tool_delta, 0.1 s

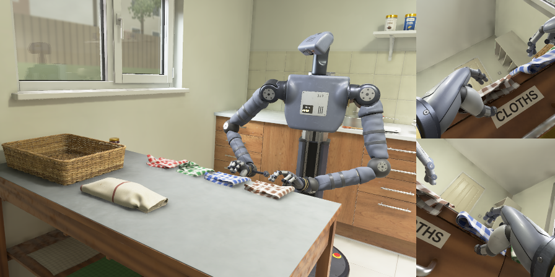R 142 469 1387, -47 37 -80, -19 -93 -32, 67, tips 15 6 124, 24 88 125, 6 88 125, -10 40 66, -22 39 60. L 303 469 1275, -77 37 -51, 31 93 20, 68, tips 15 -5 125, 24 -88 126, 7 -88 125, -10 -40 66, -22 -39 60. Base. Camera 463, 1 21 98, 100 -4 0

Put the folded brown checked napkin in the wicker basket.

R499504508500500500501t500500500i500500500m500500500r500500500l500500499 L497498507500500500501t500500500i500500500m500500500r500500500l500500499 B500500500
